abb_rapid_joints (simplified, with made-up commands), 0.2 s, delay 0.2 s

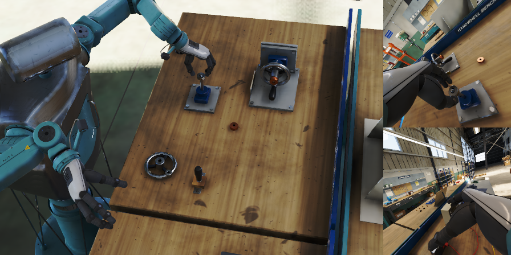R joints 23 114 24 132 60 -90 143, 452 -426 440, 87 -2 -49, 8 -98 18, 96, tips 15 -12 123, 21 106 124, 4 106 125. L joints 76 76 -58 132 57 -86 67, 463 332 139, 2 0 -100, -97 -24 -2, 34, tips 16 -21 124, 24 -70 125, 7 -70 125. Torso joints 265. Base. Camera 852 -1076 1507, -20 63 -75, 97 22 -7
T_ROB_R: MoveAbsJ [23.3,113.8,24.0,132.3,60.5,-90.3,142.7], v10, fine, tool0;
T_ROB_R: g_MoveTo 96.0;
T_ROB_R: Set_thumb [15.0,-12.0,123.1];
T_ROB_R: Set_index [21.2,105.6,124.3];
T_ROB_R: Set_middle [4.0,106.3,125.3];
T_ROB_L: MoveAbsJ [76.4,76.1,-58.5,132.0,57.0,-85.5,67.0], v10, fine, tool0;
T_ROB_L: g_MoveTo 33.7;
T_ROB_L: Set_thumb [16.1,-21.1,124.1];
T_ROB_L: Set_index [24.2,-70.0,125.5];
T_ROB_L: Set_middle [6.7,-69.6,125.3];
Set_torso [265.5];
Set_base [0.0,0.0,0.0];

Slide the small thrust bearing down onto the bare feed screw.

T_ROB_L: MoveAbsJ [76.3,76.4,-58.4,132.4,56.7,-85.2,67.2], v10, fine, tool0;
T_ROB_L: g_MoveTo 30.4;
T_ROB_L: Set_thumb [15.4,-26.3,124.3];
T_ROB_L: Set_index [22.7,-67.3,125.2];
T_ROB_L: Set_middle [5.3,-67.4,125.5];
Set_base [0.0,0.1,0.0];
